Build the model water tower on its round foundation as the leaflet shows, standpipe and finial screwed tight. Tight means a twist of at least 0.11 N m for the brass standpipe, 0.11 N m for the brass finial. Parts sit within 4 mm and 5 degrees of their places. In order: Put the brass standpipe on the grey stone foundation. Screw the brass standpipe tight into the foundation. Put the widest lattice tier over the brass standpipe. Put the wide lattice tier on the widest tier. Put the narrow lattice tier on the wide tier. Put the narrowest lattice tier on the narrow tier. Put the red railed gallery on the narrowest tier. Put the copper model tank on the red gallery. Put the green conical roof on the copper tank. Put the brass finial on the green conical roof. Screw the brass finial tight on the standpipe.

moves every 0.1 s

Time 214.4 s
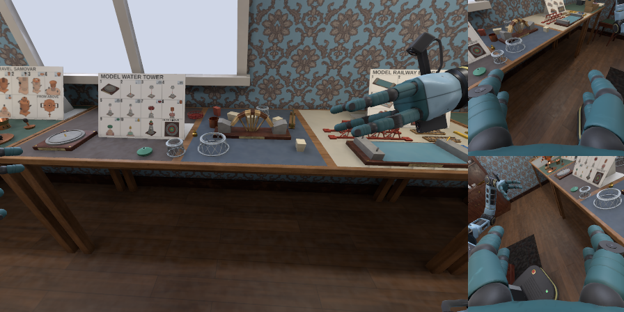C533 R549531325409538516530535589112t519434631i519566631m481566631r481434631e611577284 L405550306576536554557501418112t519566631i519434631m481434631r481566631e379581221 E480533

R500500499t500501500i500499500m500499500r500501500 L500500499
R502508500499503497500t500512500i500488500m500488500r500512500 L494501496500495500500
R504520502497508492500 L484503491500488500500
R508537504493514485500t500511500i500489500m500489500r500511500 L470505483500478500500
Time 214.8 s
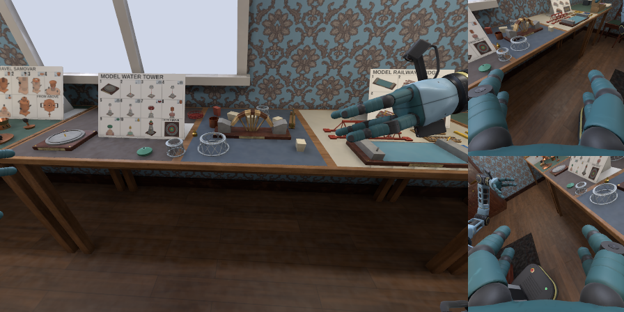C533 R549535326412543520537535586095t519445631i519556632m481556632r481444632e611578283 L402551305571536560564501423112t519566631i519434631m481434631r481566631e379581218 E480533

R511553506489520480500t500510499i500490499m500490499r500510499 L459507477500469500500
R513564507485525477500t500511500i500489500m500490500r500510500 L452509474499463500500e506512442
R514569509482527476500t500511500i500489500m500489500r500511500e504512481 L450510473499461501500e513522454
R514571510479527477500t500512500i500489500m500489500r500511500e508505478 L448510473499459501500
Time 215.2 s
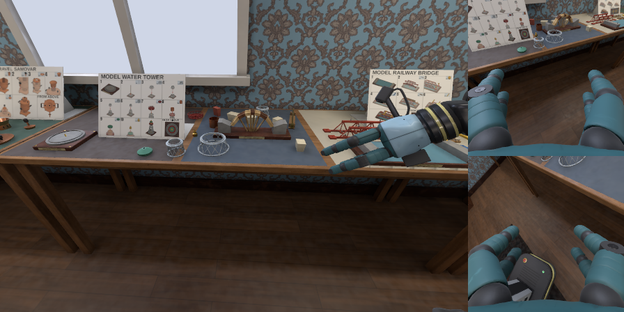C533 R554557330434568532567535565072t519457631i519545631m481545631r481455631e611585279 L385554297541536584590501456112t519566631i519434631m481434631r481566631e381585199 E480533

R515571510477527479500t500512500i500489500m500489500r500511500e512497476 L446510473499458500500
R515572510475527482500t500512500i500489500m500489500r500511500e512493478 L445510472499458500500
R515572511474527485500t500512500i500489500m500489500r500511500e510490484 L445510473499458500500
R515572511472527488500t500512500i500488500m500488500r500512500 L446510473499458500500
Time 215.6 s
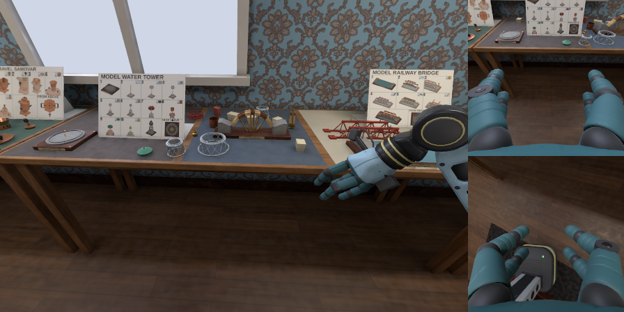C533 R559582334458587525589534530045t519471631i519533631m481533631r481467631e614584272 L366557288497537593600500503112t519566631i519434631m481434631r481566631e387593191 E480533

R516572512471527491500t500505500i500488500m500488500r500512500 L446510474499457499500
R515566510473525494500t500506500i500494500m500493500r500507500 L451510476499461499500
R513556509478521497500i500494500m500494500r500506500 L459508480499467500500
R509539506485514499500t500504499i500495499m500496499r500504499 L471505486500477500500
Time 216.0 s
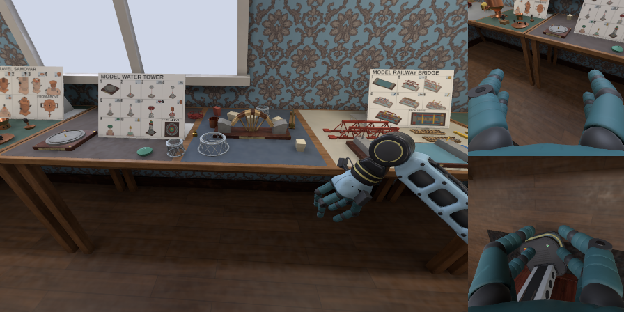C533 R564604337469595507595531495030t519478631i519524632m481524632r481476632e616581271 L349561281459538583590500544112t519566631i519434631m481434631r481566631e390596187 E480533

R505521503492508500500t500508497i500487496m500487496r500513496 L484503492500487500500
Rt500501500i500498500m500498500r500502500
hold
Rt500496501 L500500499500499500500
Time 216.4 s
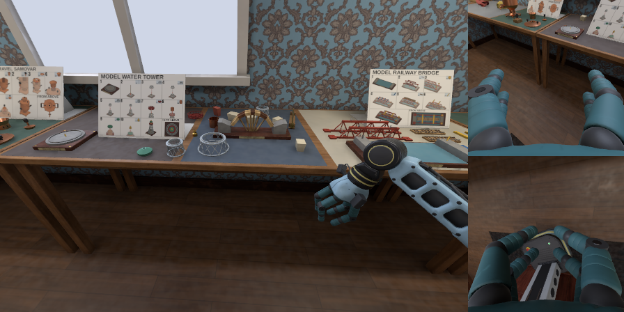C533 R565607337469595504594531489023t519480631i519519631m481520631r481481631e616580272 L346561279453538580586500551112t519566631i519434631m481434631r481566631e390597187 E480533

R500499499
Rt500499500i500501500m500501500r500499500
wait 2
R500499499
L501499498
hold
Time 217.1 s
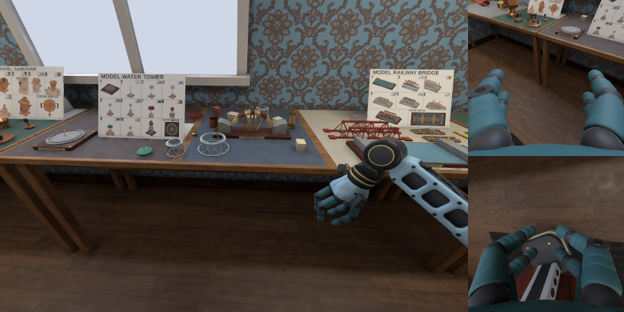C533 R565607337469595504594531489026t519479631i519521631m481521631r481479631e616580271 L346561279453538580586500551112t519566631i519434631m481434631r481566631e391597187 E480533

hold
L500499499
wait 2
R500499499
R500497499 L500497499
R500493499e501492500 L500494499e500494499
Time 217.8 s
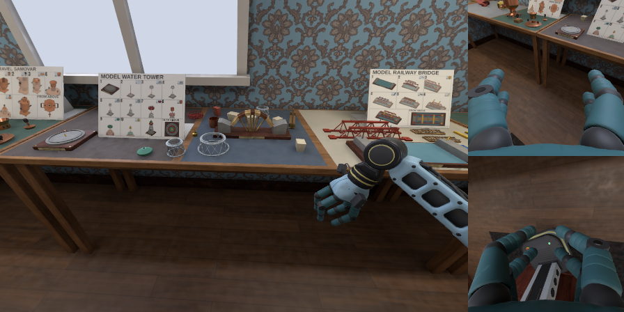C533 R565607337469595504594531489026t519479631i519521631m481521631r481479631e616580272 L346561279453538580586500551112t519566631i519434631m481434631r481566631e390597187 E480533

R501489499e501487500 L500489499e501489499
R501485499e500482500 L500485499e501484499
R501480499e500479500 L501480499e501480500
R500476499e500475501 L501476499e500476500
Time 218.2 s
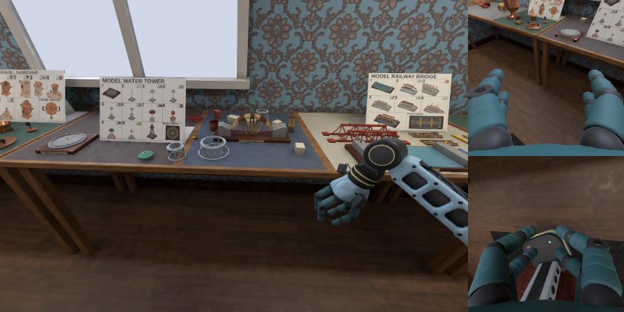C533 R565607337469595504594531489026t519479631i519521631m481521631r481479631e616581271 L346561279453538580586500551112t519566631i519434631m481434631r481566631e390598187 E480533

R500471499e500473501 L501471499e499473501
R500467499e500471502 L500468499e497470501
R500468500e500471502 L500468499e497470501
R500471500e500472502 L500471499e498472501
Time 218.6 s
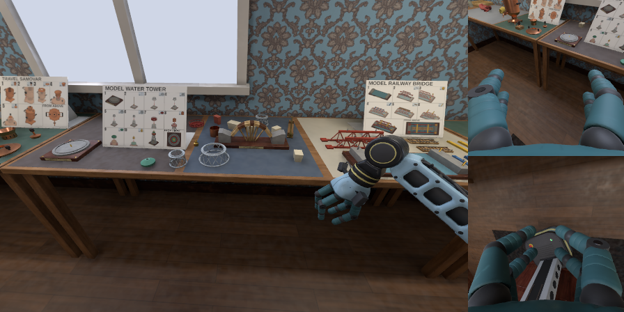C533 R565605337469595504594531489026t519479631i519521631m481521631r481479631e616580272 L346559279453538580586500551112t519566631i519434631m481434631r481566631e390597187 E480533

R500473500e500474501 L500473499e499474500
R500475499e500476500 L500475499e500475500
R500475499e500475500 L500475499e500475500
R500476499e500475500 L500475499e501475500
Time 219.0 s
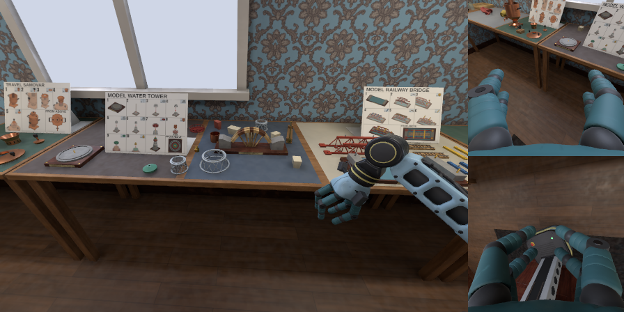C533 R565605337469595504594531489026t519479631i519521631m481521631r481479631e616580272 L346559279453538580586500551112t519566631i519434631m481434631r481566631e390597187 E480533

R501474499e500474500 L501474499e500474500
R501474499e500474500 L501474499e500474500
R501474499e500474500 L501474499e500475500
R500475499e500475501 L500475499e500475500
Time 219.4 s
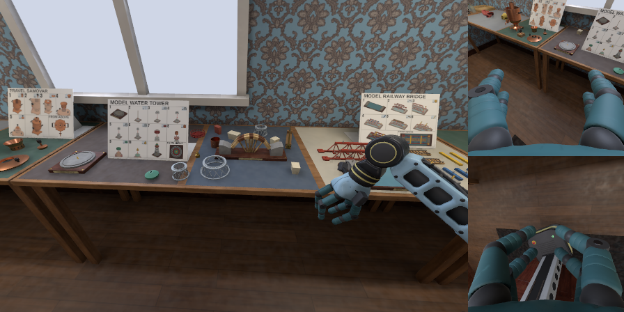C533 R565605337469595504594531489026t519479631i519521631m481521631r481479631e616580272 L346559279453538580586500551112t519566631i519434631m481434631r481566631e390597187 E480533

R500475499e500475501 L500475499e500475500
R500475499e500475501 L500475499e500475500
R500475499e500475501 L500474499e500475500
R500475499e500475501 L500474499e500475500
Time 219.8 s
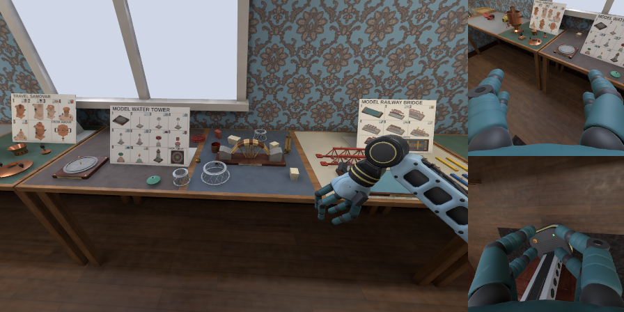C533 R565605337469595504594531489026t519479631i519521631m481521631r481479631e616580272 L346559279453538580586500551112t519566631i519434631m481434631r481566631e390596187 E480533

R500475499e500475501 L500475499e500475500
R500474499e500475501 L501475499e500475500
R501474499e500475501 L501475499e500475500
R501475499e500475500 L501475499e500475500
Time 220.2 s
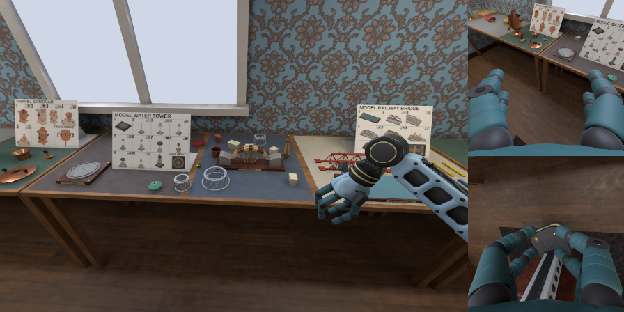C533 R565605337469595504594531489026t519479631i519521631m481521631r481479631e616580272 L346559279453538580586500551112t519566631i519434631m481434631r481566631e389596187 E480533

R501476499e500475500 L500475499e500476500
R500476499e500475500 L500475499e500476501
R500476499e500475501 L500476499e501476500
R500475499e500475501 L500475499e501475500
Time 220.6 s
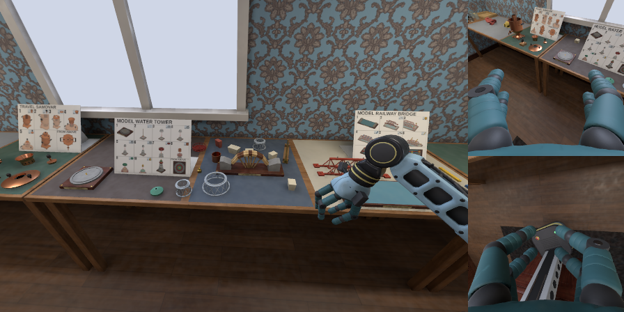C533 R565605337469595504594531489026t519479631i519521631m481521631r481479631e616580272 L346559279453538580586500551112t519566631i519434631m481434631r481566631e390597187 E480533

R500474499e500474501 L500474499e501474500
R500472499e500473501 L501472499e500473500
R500473499e500473501 L501473499e500473500
R501473499e500473501 L501473499e500474500
